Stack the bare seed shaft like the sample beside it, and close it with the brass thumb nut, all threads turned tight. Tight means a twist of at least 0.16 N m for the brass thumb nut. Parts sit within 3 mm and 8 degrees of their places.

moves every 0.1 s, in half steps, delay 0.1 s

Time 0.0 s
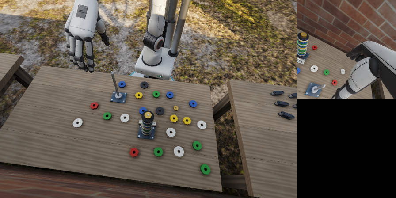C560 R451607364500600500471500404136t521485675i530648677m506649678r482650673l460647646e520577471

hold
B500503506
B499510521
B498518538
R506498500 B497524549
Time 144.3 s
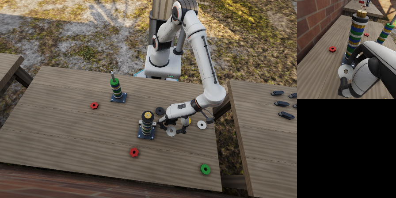C560 R535681309489590458404501527030t523531659i524600657m509564589r485561579l469560572e543587424

R437444569502520500500
R431442567502516500500
R431442563502510502500
R429442561502508502500
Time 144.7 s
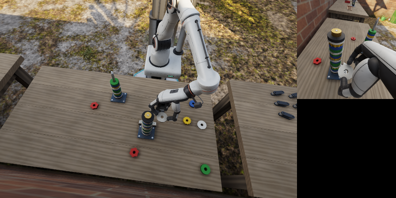C560 R521669323484590460408501539030t523531659i524600657m509564589r485561579l469560572e537580438

R429438559
R428436555502504502500
R428434553502506502500
R424436555502508502500
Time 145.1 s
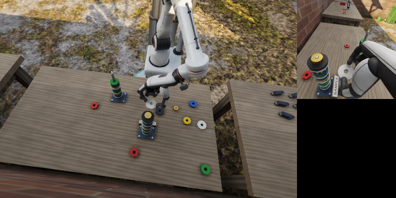C560 R506655336482590461409501542030t523531659i524600657m509564589r485561579l469560572e532577453

R424444555502510502500
R420452557500512502500
R419460559500512500500
R417466561502514502500
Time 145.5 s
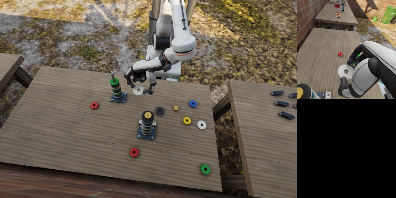C560 R489643348480590462412501548030t523531659i524600657m509564589r485561579l469560572e530576465

R415472561502514502500
R415478561500512502500
R413480563500512502500
R417488559502514502500
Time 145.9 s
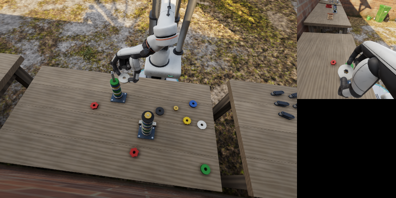C560 R468637363477590464417501556030t523531659i524600657m509564589r485561579l469560572e532577473

R430500549502512502500t501510496i500493498
R450514536502508502500
R472516520
R490508508500504504500
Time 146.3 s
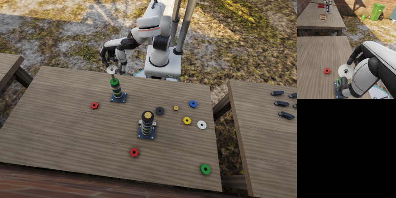C560 R457638371476591466420501560029t523532658i523601657m509564589r485561579l469560572e534577475

hold
hold
hold
R498508498
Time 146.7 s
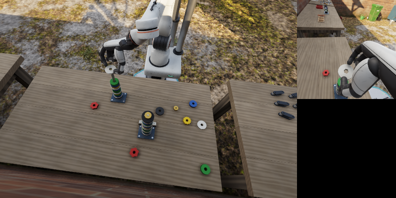C560 R456639372474590466421500561029t523532658i523601657m509564589r485561579l469560572e534577475

R498516498500502500500
R500522500
R500526500
R500530500
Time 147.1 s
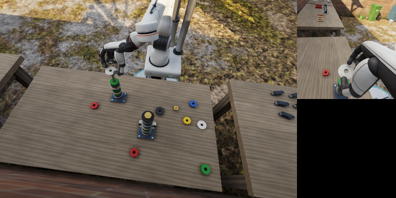C560 R456643371473590466422500562029t523532658i523601657m509564589r485561579l469560572e533577474

R500532500
R500542502
R500552502
R498560500
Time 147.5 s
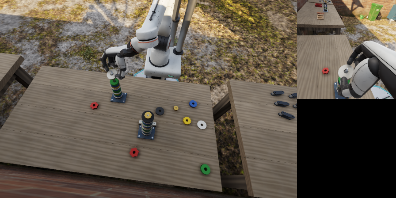C560 R456651371473590467422500562030t523531657i523601657m509564589r485561579l469560572e533577473

R498556500
R498542500
R498526500
hold
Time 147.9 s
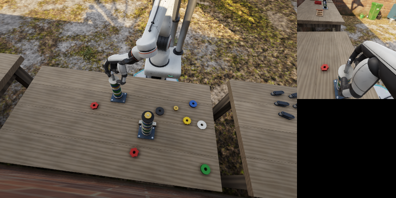C560 R456662371473590466422500562030t522531657i523601657m509564589r485561579l469560572e532577470

hold
hold
Rt501505499i501496499
R502498504t501500500i500499500
R522490518t500499502i500501502
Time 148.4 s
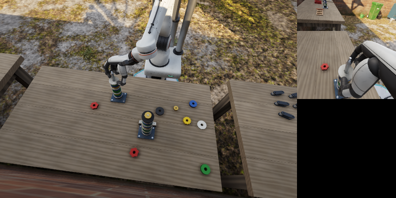C560 R456663371473590466422500562030t523531657i523601657m509564589r485561579l469560572e532577471

R546482530t497499503i499502504
R568478515500498500500t497498503i499502504
R580484489502496498500t498498502i499502503m500498507r500499502l500500503
R586494465502490498500t499499502m500499508r500497509l501497507
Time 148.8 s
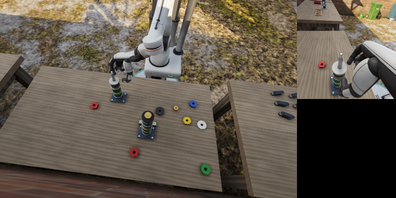C560 R468659375473590466421500561032t521530660i522603661m509564589r485561579l469560572e532578478

R586504447500484498500i500501501m500499508r500498506l502495507
R583512439500480498500t501499500m500500509r501496506l501498505
R579518437500476498500m500500508r501497505l500500502
R579524435500470498500m500500506l501500502
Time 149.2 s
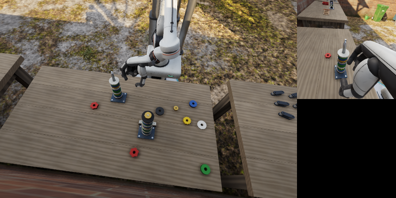C560 R488661361478590463413499550033t521528661i522604663m509562602r486556588l469556580e530577472

R579528433500468498500m500500503r500500503l501500502
R577530433498466498500r500501502l500500502
R575530435498466496500l500500503
R573532435498464496500r500501502
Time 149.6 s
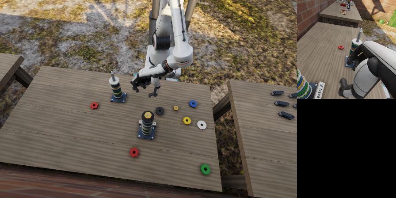C560 R506668347487591460404499528034t522528661i522604663m509562605r486556592l469556582e530576463

R573532433498464498500
R573532431498462498500l501499501
R573530431500462498500
R571528431500462498500
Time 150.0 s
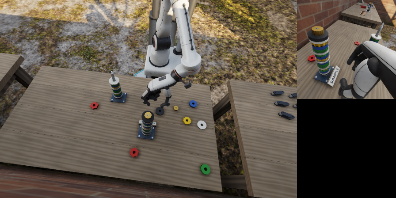C560 R520675334497591458400499505034t522528661i522604663m509562605r486557593l470556584e533577454

R571526427498460498500
R569524425498462498500
R567520425498464496500
R567516423498464496500
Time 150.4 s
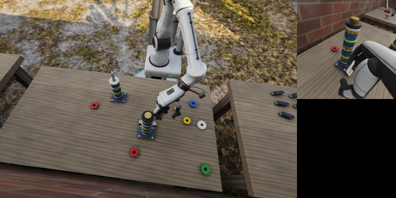C560 R537681318509591460403499478034t522528661i522604663m509562605r486557593l470555585e536579443

R565512421496466498500
R567512417496468498500
R567514417498470498500
R565516419498474500500
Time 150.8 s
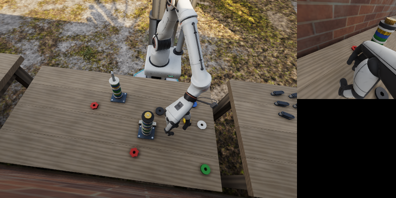C560 R552685300519591463411500455034t522528661i522604663m509562605r486557593l470555585e540583431

R565518419496476498500
R565522421496478498500
R563524421498480498500
R565526421498480498500
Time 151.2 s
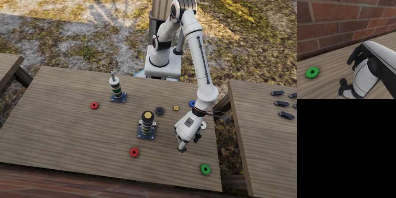C560 R567690283525591467420500440034t522528661i522604663m509562605r486557593l470555585e546592416

R565528421496480498500
R565534425496482498500
R559540431496484500500
R546542446496488500500
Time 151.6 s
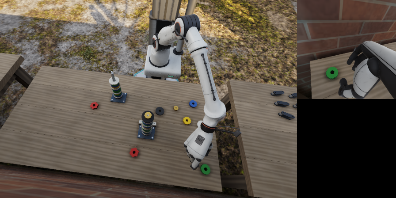C560 R581698267530591471429501430034t522528661i522604663m509562605r486557593l470555585e551605402

R528538466496492498500
R514520482
R502504494
hold
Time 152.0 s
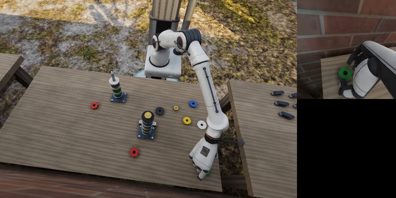C560 R587705260531591472433500426034t522528661i522604663m509562605r486557593l470555585e553611397

hold
R498514502
R496528504
R496528504
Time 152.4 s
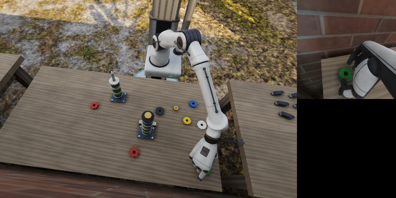C560 R587707260531591471433500426034t522528661i522604663m509562605r486557593l470555585e554612397

R498512502
R498504502
hold
hold
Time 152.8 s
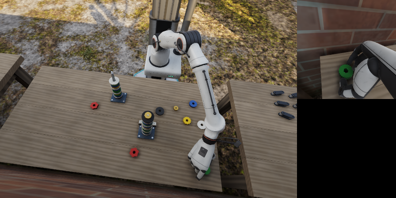C560 R587710260532590471433500426034t522528661i522604663m509562605r486557593l470555585e554612396

Rt501504496i500499498
Rt500504499i500497499m500500499r499501499l500500499
Rt501507499i501493498m500500495r499501496l500501497
Rt500509499i501490498r500500496l501500496
Rm500500495r500500496l501501496
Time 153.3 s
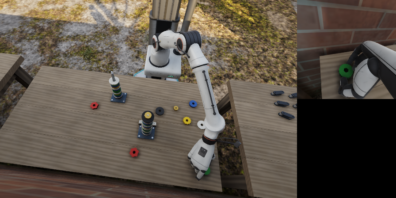C560 R587711260531590471433500426028t523532659i523601661m509562602r486557591l470556583e554612396

Rm500500496r500500496l501501496
Ri501493497m500500496r500500496
Rt501507498m500500496r500501496l500501497
R498492502t501508497m500500496r500501496l500501497
